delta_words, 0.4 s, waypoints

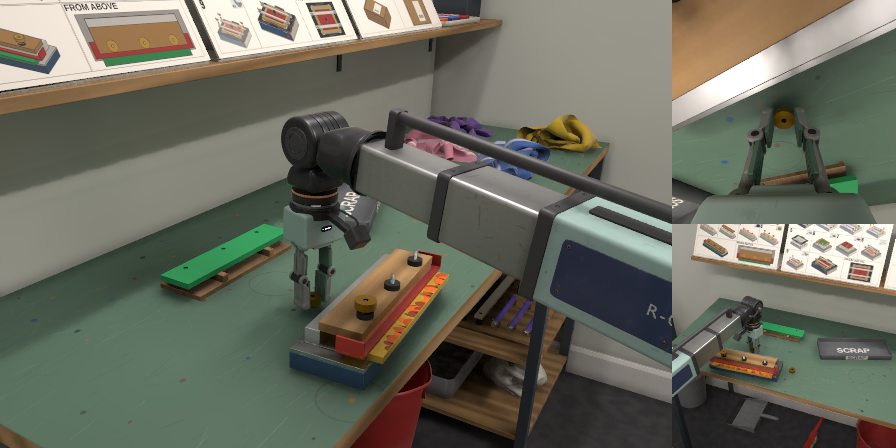R -20 441 861, 0 100 0, -75 0 -66, 25. Base. Camera 469, 1 36 93, 100 -3 0

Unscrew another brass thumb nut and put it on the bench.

R down 9 tipaway 0 open 15 B500500500
